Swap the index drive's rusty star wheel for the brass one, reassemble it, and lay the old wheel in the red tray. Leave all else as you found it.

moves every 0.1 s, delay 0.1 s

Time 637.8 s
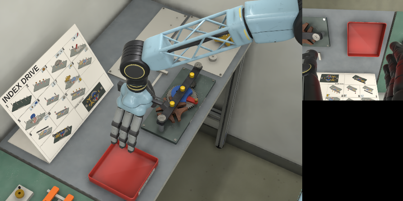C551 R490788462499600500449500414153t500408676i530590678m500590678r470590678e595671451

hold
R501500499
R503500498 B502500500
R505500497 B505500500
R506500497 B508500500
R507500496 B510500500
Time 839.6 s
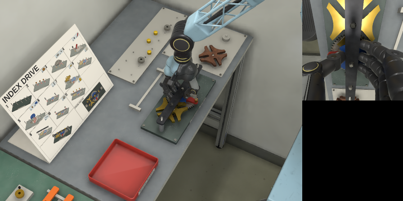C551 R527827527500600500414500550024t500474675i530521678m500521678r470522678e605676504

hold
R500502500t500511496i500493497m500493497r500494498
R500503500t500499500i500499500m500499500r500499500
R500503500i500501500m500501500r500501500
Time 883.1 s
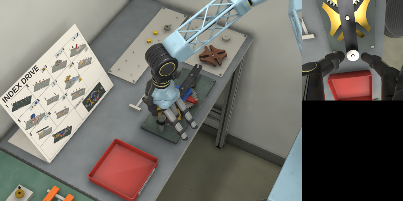C551 R509822494501600499576498435036t500470675i530622660m500529678r470625657e604701532

R501501500t500502501i500503497m500497500
R501502500t500504501m500495500
R500502500t500504500m500495500
Rt500506500m500495500
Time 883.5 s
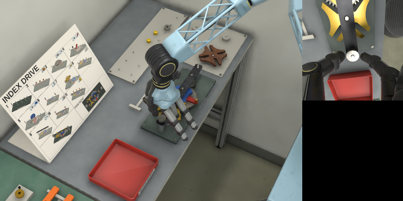C551 R509822494501600499576499435032t500471676i530621660m500527678r470625657e604700531

Rt500506500m500495500
R500500500500503500500m500499500
R500500500500520500500t500503499i500503497m500494498r500499501
R501500500500538500500t500507497i500500499m500486495r500494505
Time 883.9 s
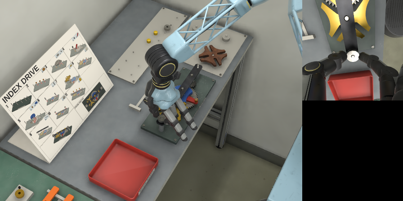C551 R509822494501600499575498433025t500476677i530621660m500524679r470625657e604700531

R500499500500545500500t500512495i500496503m500479492r500493506
R500499500500546500500t500513495i500494505r500492506e496480479
R500499500500547500500t500514495i500495504m500479492r500492506
R501499500501547500500i500496503r500492506
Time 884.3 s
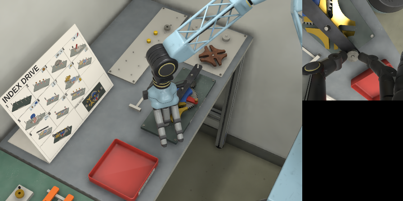C551 R509823494500600498521498402023t500476676i530614666m500522678r470618662e603692523

R502499499500494500500r500492505
Rt500516495i500497502r500492505
Rm500483493r500492505
Ri500498501r500492505
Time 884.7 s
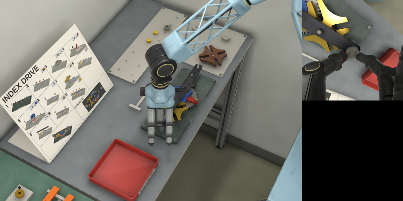C551 R506823494498600498508498400018t500478676i530609670m500519677r470607670e601690520

Rr500492505
R501499500500500500500i500498501r500493504
R501499500i500496502
hold
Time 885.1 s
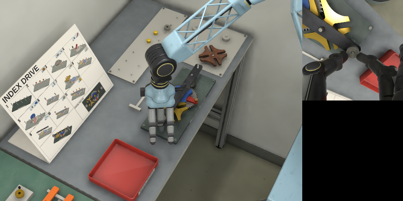C551 R506823494498600498508498400017t500478676i530607671m500518677r470598675e601690520

Rt500513495i500496502
R500500500500500500500i500495502r500499500
hold
R501499500i500495502r500499500
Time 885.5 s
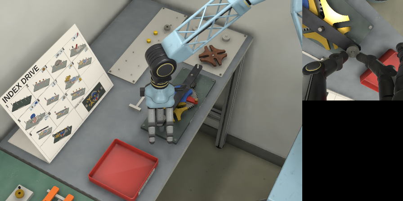C551 R506823494498600498507498400016t500478676i530600674m500518677r470596676e601690520

Ri500495502r500498500
hold
R500500500500500500500
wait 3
R504499500500499499500t500508497m500489496
R507499500500498498500t500501500m500498500
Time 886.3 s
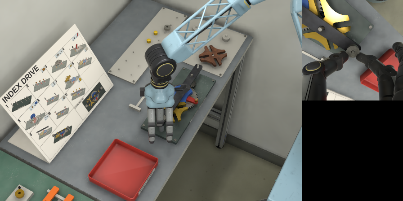C551 R506823494498600498507498400016t500479676i530595676m500518677r470594676e601690520

R508498500t500499500m500500499
R508498500m500500499
R506499500t500500499m500499499
R504500500500500499500m500498499
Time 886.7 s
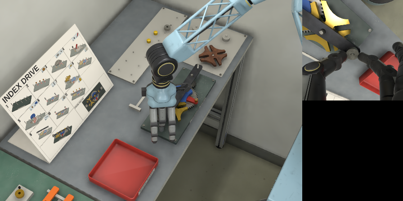C551 R508822494499600498509498400024t500475676i530595676m500522678r470594676e602689520

Rt500498499i500504498m500501499r500504498
Rt500494499i500515492m500505499r500516492
Ri500517491m500506500r500520489
Rt500495500i500516490r500516490
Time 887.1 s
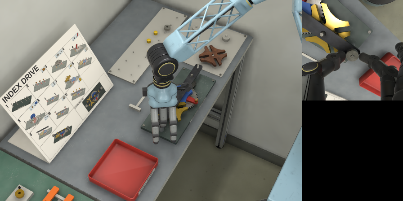C551 R509822494500600498509498400031t500471676i530604672m500525677r470604672e602689520

Rt500501501i500518487m500500501r500517487
R500501500t500504500m500496500
hold
Rt500505500m500495500
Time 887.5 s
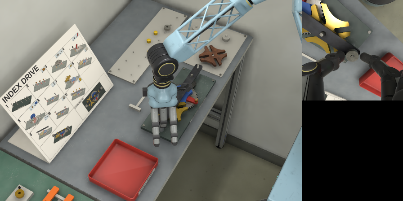C551 R509822494500600498509498400032t500471676i530624658m500526678r470622658e602689520

Rt500505500m500496500
Rt500501500m500496500
Rt500502499m500496499
Rt500507497i500497503m500488496r500498502
Rt500513496i500493506m500481493r500495504
Rt500513495i500491508m500481492r500492506
Rt500514496i500492506m500480493r500492506
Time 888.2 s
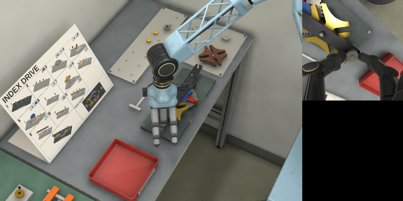C551 R509823494500600498509498400025t500474675i530622660m500522678r470622658e602689520

Ri500492506r500492506
Ri500493505r500493505
Rr500492505
R500500499500501500500m500480492r500492505
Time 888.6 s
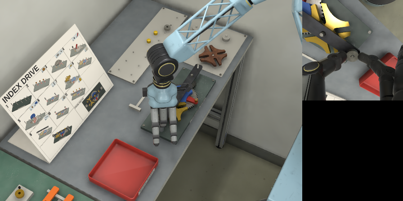C551 R509823494500600498509498400024t500475676i530608670m500522678r470613666e602689520

R500500499500508500500i500501499r500493504
R501499500500517500500r500494504
R501499500501527500500r500494503
R500500499501534500500r500495503
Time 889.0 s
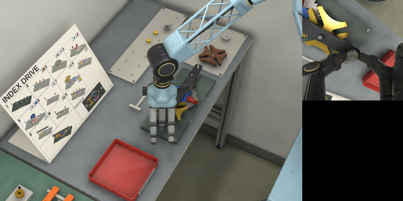C551 R509823494500600498491498400024t500475676i530603673m500522678r470603671e601686515

R500500499500538500500r500495503e496487481
R501499500500541500500
R501499499500542500500m500481493r500495503
R501500499501541500500
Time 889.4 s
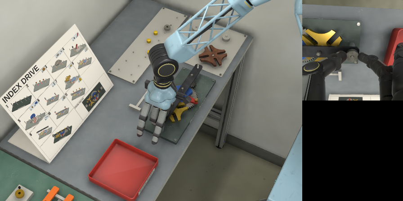C551 R509823494499600498443498418024t500475676i530603674m500522678r470598674e599682509

R501499499501540500500e494489479
R500499499500539500500
R500500499500537501500
R501499499500534500500
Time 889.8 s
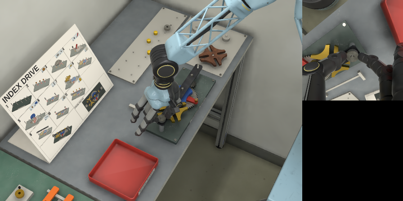C551 R509823494499600499406498466024t500475676i530603674m500522678r470595676e597677499

R500499499500530500500
R500499499500527500500
R500499499501525500500
R500500499501525500500
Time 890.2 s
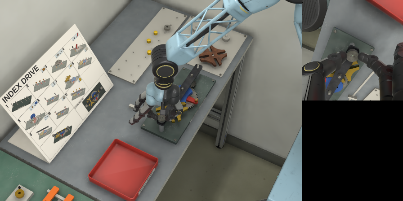C551 R509823494498600500402498518024t500475676i530603674m500522678r470595676e594673490

R500499499500526500500
R500499499500526500500e497497491
R500499499500526500500
R500499499500526500500
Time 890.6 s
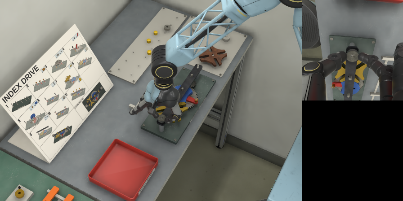C551 R509823494498600501414498551024t500475676i530603674m500522678r470595676e592672487

R500499499500525500500
R500499499501525500500
R500499499501526500500
R499499499500526500500
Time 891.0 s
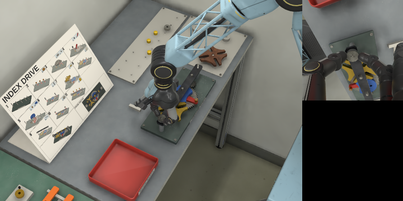C551 R509823494499600502444498583024t500475676i530603674m500522678r470595676e590671480

R499499499500526500500
R500499499500526500500
R500499499500526500500
R499499499500526500500e497499493
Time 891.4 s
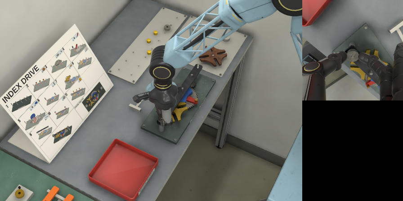C551 R509823494500600502476498597024t500476676i530603674m500523678r470595676e589670477

R500499499501526500500
R501500499501526500500t500511496m500478491
R501500499500526500500
R500500500500526500500
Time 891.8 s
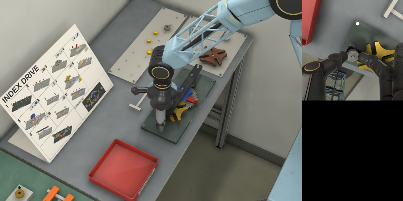C551 R509822494500600502520498598022t500477675i530603674m500522678r470595676e587670472

R500500500500526500500
R500501499500525500500
R500500500500498500500
hold
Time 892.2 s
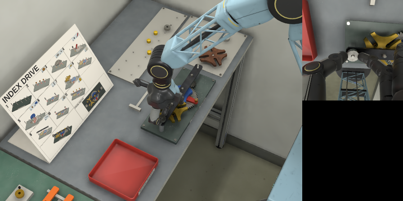C551 R509822494501600502551498586021t500477675i530603674m500522678r470595676e586669470

hold
hold
hold
R500499499500497500500t500510497m500483494
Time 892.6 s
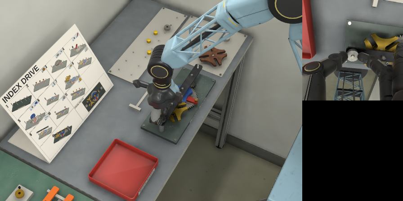C551 R509822494500600502542498591021t500477675i530603674m500521677r470595676e586669470

R500498499500494499500t500504499i500502499m500493498
R501498499500489499500t500499500i500501500m500501500
R501499499500481500500
R500500500500469500500t500497500
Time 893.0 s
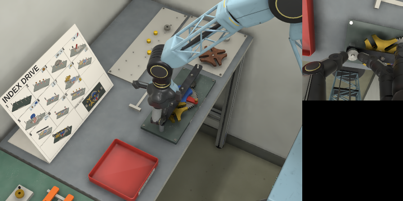C551 R509821494501600502530498595021t500478675i530603674m500522678r470595676e587669471

R500500501499458500500i500499501m500501500
R500500501499454500500t500496500i500502499m500502500r500504498e508502519
R501500500499454500500t500495500i500507496m500505500r500510495
R501500500500454500500t500495501i500511493m500505500r500518490
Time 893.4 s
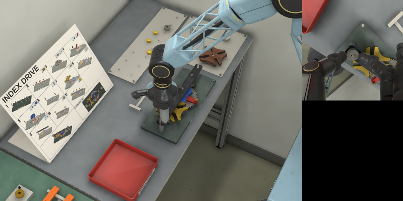C551 R509821494500600502477498597025t500475675i530603673m500524678r470595676e589670476

R500500500500454500500i500515489r500519488
R500500500499455500500i500512491r500516489e508505521
R500501501499455500500t500498500r500512491
R500502501499454500500i500506495r500508493
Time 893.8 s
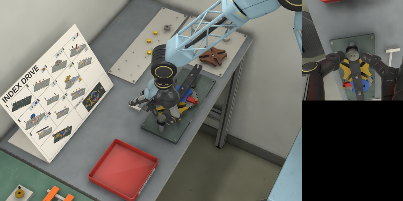C551 R509821494498600501414498552035t500471676i530619662m500528678r470618663e593672486

R500502500499459500500i500505495r500505496
R500501500500477500500
Ri500503497
R500500499500500500500i500505496
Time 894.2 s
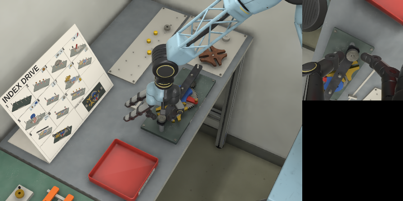C551 R509822494498600500400498507036t500469676i530620661m500528678r470625657e595673491

hold
R500501501t500502500i500503497m500498500
R500504500t500505500i500501499m500496500
R500506500m500496500
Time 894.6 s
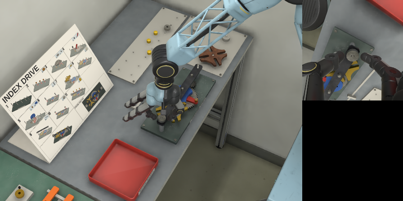C551 R509822494498600500400498507036t500469676i530624657m500528678r470624657e594673491

Rt500505500m500496500
R500501500t500505500m500496500
Rt500501500m500499500
R500501500500501500500t500507497i500497503m500488496r500498501
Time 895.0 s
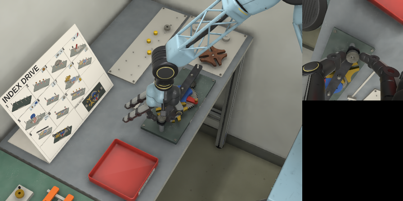C551 R509824494498600500400498507027t500474676i530625657m500524678r470624657e593674491

R500500500500506500500t500514495i500493506m500478492r500495505
R500500500500511500500t500518493i500493506m500472488r500493506
R500500500500513500500i500492506r500492506
R500500500500513500500t500518493i500492506m500473488r500492506
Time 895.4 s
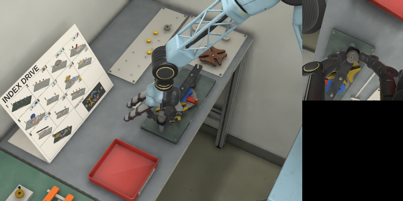C551 R509824494498600500401498516023t500476675i530619662m500522677r470620661e593674490

R500499500500513500500i500492506m500473489r500492506e499499497
R500499499500514500500i500492505r500492505
R500499500500514500500i500492505r500492505
R500499500500513500500i500492505r500492505
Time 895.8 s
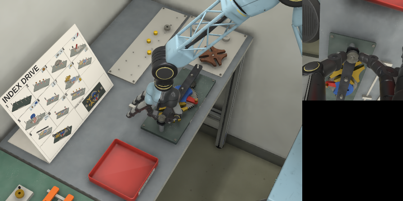C551 R509824494498600501407498538022t500476675i530608669m500521677r470608670e592673488

R500500500500513500500i500492505r500492504
R500500500500513500500
R500499500500509500500
R500499500500506500500i500499500r500495502
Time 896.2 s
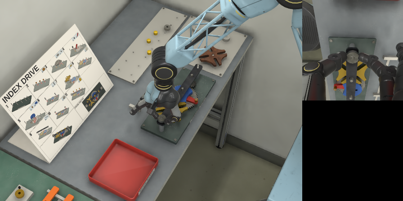C551 R509824494498600501415498553022t500476675i530601674m500521677r470600674e591672486

R500500500500498500500
hold
Ri500498501
hold
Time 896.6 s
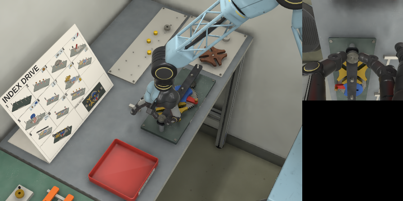C551 R509824494498600501415498552022t500476675i530599675m500521677r470595676e591672486

R500500500500501500500
Rt500510497i500499500m500485495
R500498500t500501500i500501499m500498500
Rt500499500i500502499m500501500
hold
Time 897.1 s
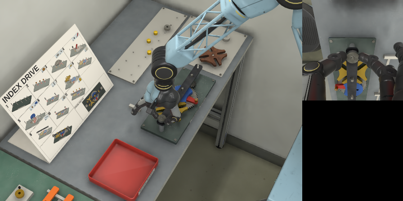C551 R509824494498600501415498553024t500475676i530598675m500522678r470595676e591672485

Rt500500499m500500499
Rt500499499m500500499
Rt500496500m500504500
Rt500490500i500512493m500510500r500514493
R501494502t500488501i500516490m500512501r500520489
R501484505t500492501i500519487m500508501r500520488
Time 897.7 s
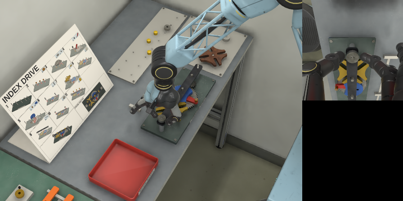C551 R509823494498600501415498553038t500469675i530605671m500530677r470602673e591672485

R501478515i500514489r500515489
R502480532i500510492m500501500r500511491
R503488547t500499500
R504496557
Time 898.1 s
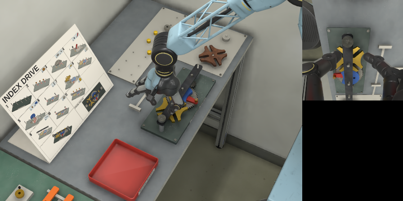C551 R510815507498600501415498553049t500463676i530623658m500535678r470622659e597670487

R504501560i500501499r500502498e505512529
R504503561500499500500
R505503561
R504503560501499500500
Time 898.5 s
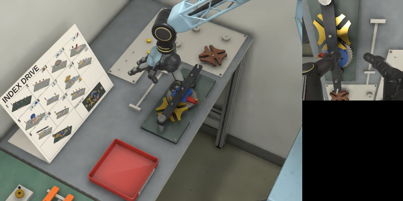C551 R512815534498600500415499552050t500462676i530624657m500535678r470624657e599676500

R504504561501499500500
R505506561
R504508560501499500500e502522532
R504509560e501525532
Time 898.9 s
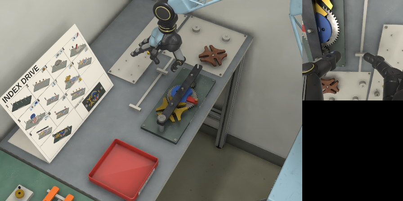C551 R513817557499600500414499551050t500462676i530624657m500535678r470624657e599682510

R504510561
R503511560501499501500
R504511559
R504511560
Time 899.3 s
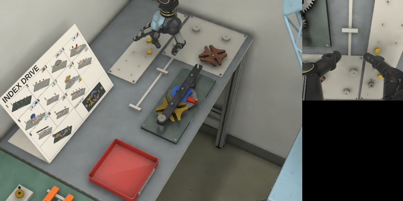C551 R515822584498600500413498550050t500462676i530624657m500535678r470624657e599694524

R504510559
R504510559501500500500
R504510557e496540527
R503510552
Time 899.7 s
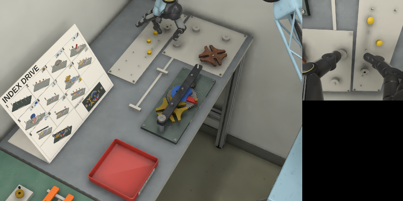C551 R517827613499600500413499550050t500462676i530624657m500535678r470624657e596715539

R502509545
R501507537
R501508530
R501509522
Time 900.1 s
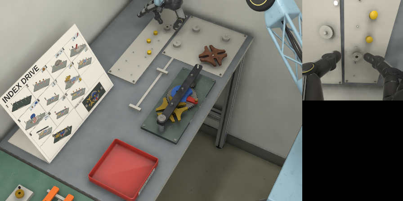C551 R518830629498600500413498550050t500462676i530624657m500535678r470624657e594727545

R500508514
hold
R500500501
hold
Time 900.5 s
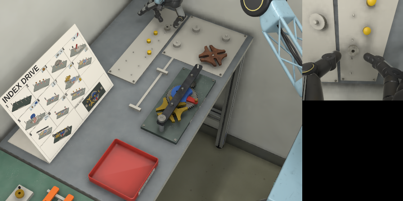C551 R519833634498600501413498550050t500462676i530624657m500535678r470624657e592735547

hold
R498507499t500504500m500497500
R497514498t500505500m500495500
R497516499t500506500m500495500
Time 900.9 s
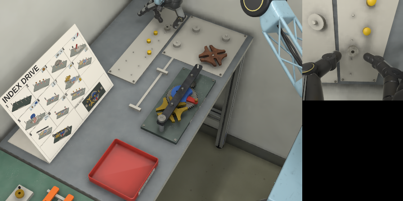C551 R518835634498600501413498550047t500464676i530624657m500534678r470624657e591735547

R499512500t500506500m500495500
R500506500t500505500m500495500
Rt500505500m500495500
R500500499t500505500m500495500
